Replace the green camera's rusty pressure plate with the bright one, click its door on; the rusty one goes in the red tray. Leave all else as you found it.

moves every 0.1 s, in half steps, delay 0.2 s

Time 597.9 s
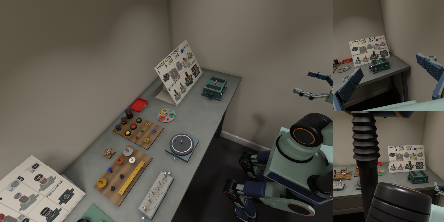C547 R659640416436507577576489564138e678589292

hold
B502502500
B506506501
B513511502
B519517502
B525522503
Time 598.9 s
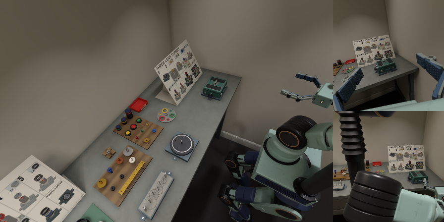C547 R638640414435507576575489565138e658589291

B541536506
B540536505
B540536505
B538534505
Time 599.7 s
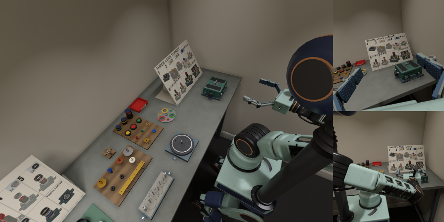C547 R592640408433507574573489567138e616589285

B516514502
B510509501
hold
hold
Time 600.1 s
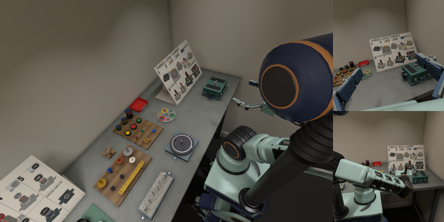C547 R582640407433507574573489568138e606589284

hold
hold
R500500503499498499460
R502498521494492497460
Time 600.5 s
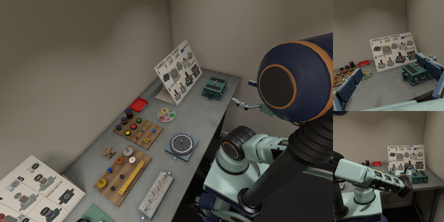C547 R582640407433507574573489568138e606589284

R503498544487486493460
R504512566483484489460
R501528581480484484460
R499536589478486479460
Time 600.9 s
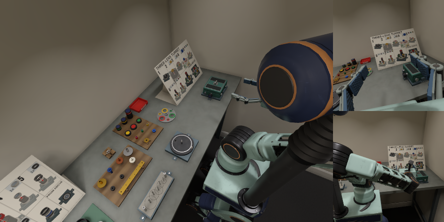C547 R582641416427516566566492575101e613585297

R496538592478490477462
R493538592479492475500
R492538594478494474500
R489538594478496471500
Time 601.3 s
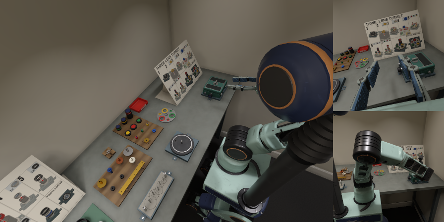C547 R582649435425538554557495582048e618579323

R486536594478498471500
R486534591481498471500
R486534591481500471500
R486532585481502471500
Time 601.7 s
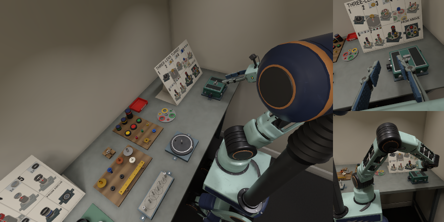C547 R578657456433561543552498585048e614575348

R484530576484502474500
R485532563485502478500e471510575
R490532546488504481500e483514556
R497520524493502488500e491508530
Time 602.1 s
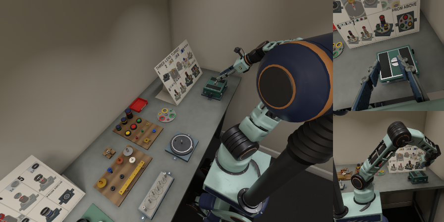C547 R574663473445577533552500586048e607576368

R502506507497502494500e497502509
Re499498499
R501500499
R499504499
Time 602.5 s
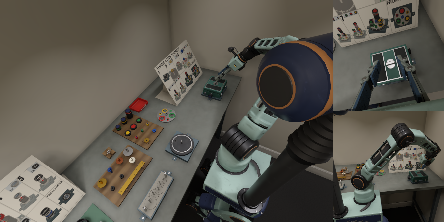C547 R574666476450581531553500585048e606577372

R494520503e513512507
R488538507e523524513
R489544509
R493540504
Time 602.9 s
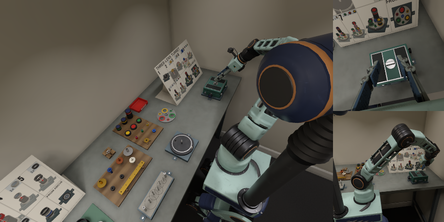C547 R573670477450581531553500585048e608580373

R497530500
R500518500
R500510500
R500506500
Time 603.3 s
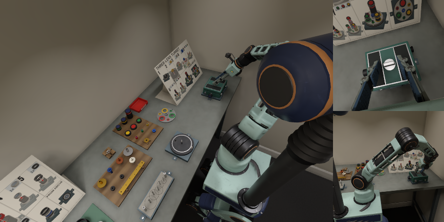C547 R572677477450581531553500585048e610583376

hold
hold
R500500500500502500460
R500500500500502500460
R500500500500500500460
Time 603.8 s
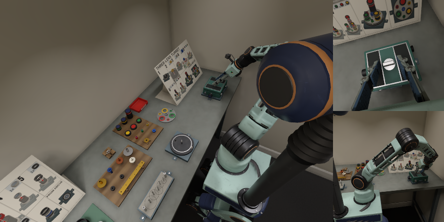C547 R572677477450581531553500585048e610583376

R500500500500500500462
hold
hold
hold
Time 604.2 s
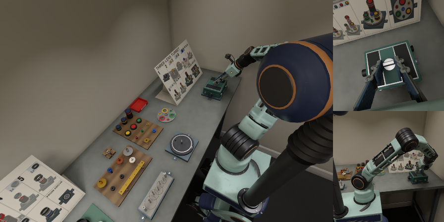C547 R572677477450581531553500585031e610583376

R500496500
R500492500
R500488500
R500482500
R500476500
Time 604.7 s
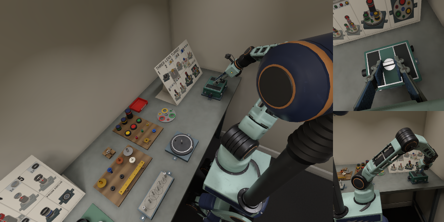C547 R572677477451581531553500585031e610583376

R501474499
R501486499
R500484497
R490480488
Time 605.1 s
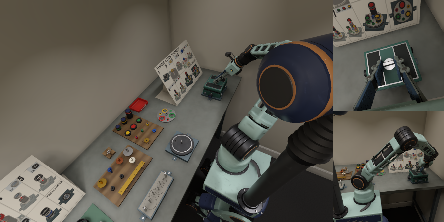C547 R572674477451581531554500584031e609581374

R475478474
R456482456
R441488440499498501500
R428496427
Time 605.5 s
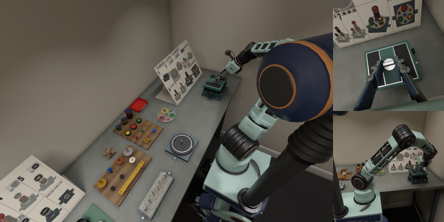C547 R568669474451581532554500584031e606576369

R422500422
R421504420
R421508420
R422516422
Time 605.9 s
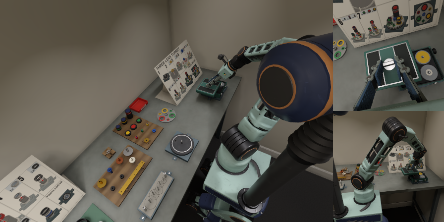C547 R552668458450581531553500585031e598568359

R428528427
R447550445
R469568468500500500500
R487568488
